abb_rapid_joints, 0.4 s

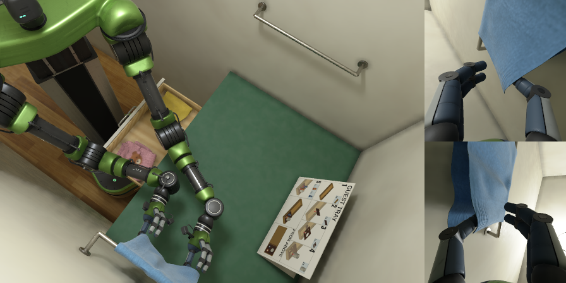R joints -37 27 77 -102 -95 48, 651 -43 1166, 59 -42 70, -7 83 55, 31, tips 0 -25 146, 12 24 146, -12 23 147. L joints -3 39 57 93 -60 -60, 824 29 1158, 58 -49 64, 2 -79 -62, 30, tips 0 24 146, 12 -23 147, -12 -24 147. Torso joints 587. Base. Camera 738 41 2170, -23 25 -94, 55 83 9
T_ROB_R: MoveAbsJ [-37.3,26.5,76.5,-101.6,-94.6,48.3], vmax, fine, tool0;
T_ROB_R: g_MoveTo 31.1;
T_ROB_R: Set_thumb [0.0,-24.9,145.5];
T_ROB_R: Set_index [11.5,23.7,146.3];
T_ROB_R: Set_middle [-11.5,23.0,146.7];
T_ROB_L: MoveAbsJ [-2.5,39.0,57.0,93.0,-59.7,-59.6], vmax, fine, tool0;
T_ROB_L: g_MoveTo 30.5;
T_ROB_L: Set_thumb [0.0,24.1,145.7];
T_ROB_L: Set_index [11.5,-23.0,146.8];
T_ROB_L: Set_middle [-11.5,-23.9,146.7];
Set_torso [587.1];
Set_base [0.0,0.0,0.0];

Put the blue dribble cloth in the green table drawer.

T_ROB_R: MoveAbsJ [-37.0,26.2,77.1,-101.6,-94.3,48.1], vmax, fine, tool0;
T_ROB_R: g_MoveTo 18.9;
T_ROB_R: Set_thumb [0.0,-18.5,145.4];
T_ROB_R: Set_index [11.5,18.3,146.6];
T_ROB_R: Set_middle [-11.5,17.7,146.6];
T_ROB_L: MoveAbsJ [-2.8,39.1,56.7,93.1,-59.4,-59.9], vmax, fine, tool0;
T_ROB_L: g_MoveTo 18.3;
T_ROB_L: Set_thumb [0.0,18.6,145.5];
T_ROB_L: Set_index [11.5,-17.8,146.7];
T_ROB_L: Set_middle [-11.5,-17.6,146.6];
